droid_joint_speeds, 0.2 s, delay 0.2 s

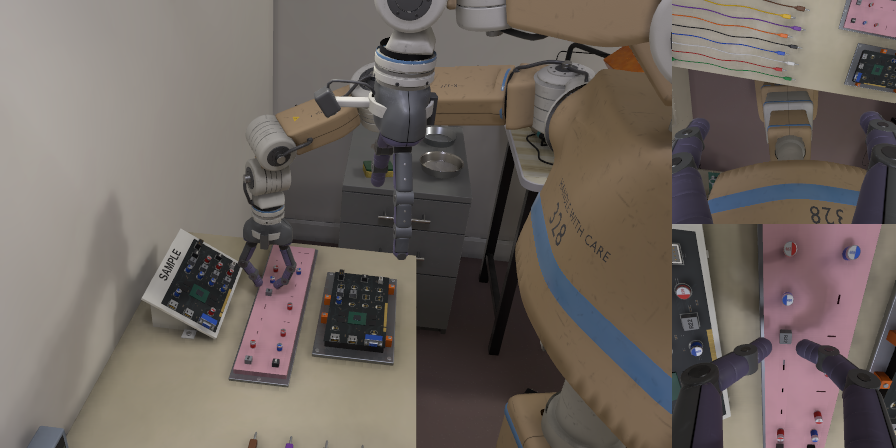R joints 82 32 -112 47 -65 12 -59, 471 -409 49, 0 0 -100, -98 21 0, 20, tips 0 -19 146, 0 18 147. L joints 158 -16 -133 74 -31 78 -72, 347 8 470, 0 0 -100, 0 -100 0, 126, tips 0 75 146, 0 -74 147. Torso joints 570. Base. Camera 493 626 848, -12 -83 -54, -99 11 6

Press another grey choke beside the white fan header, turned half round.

[-0.04, -0.02, -0.01, -0.04, 0.03, 0.00, 0.00, 0.84, 0.000, 0.000, 0.000, 0.000, 0.000, 0.000, 0.00, 0.00, 0.00, 0.00, 0.00, 0.00, 0.00, 0.00, 0.000, 0.000, 0.000, 0.000, 0.000, 0.000, 0.000, 0.000, 0.000, 0.00]
